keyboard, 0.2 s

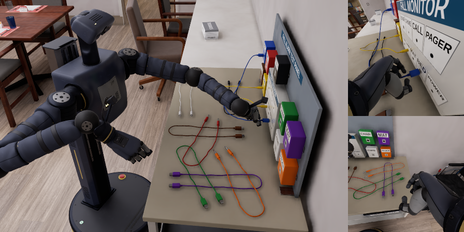R -141 717 822, 26 86 43, 85 0 -53, 14, tips 18 26 107, 18 67 108, 6 43 75, -10 40 67, -21 39 59. L 372 891 1213, 50 87 -1, -13 7 -99, 8, tips 18 -31 106, 18 -64 108, 6 -43 70, -10 -40 61, -22 -40 56. Base. Camera 941, -2 57 82, 100 4 0

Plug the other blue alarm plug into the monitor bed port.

L> s1 middle 0 -1 1 ring 0 1 1 little 1 0 2
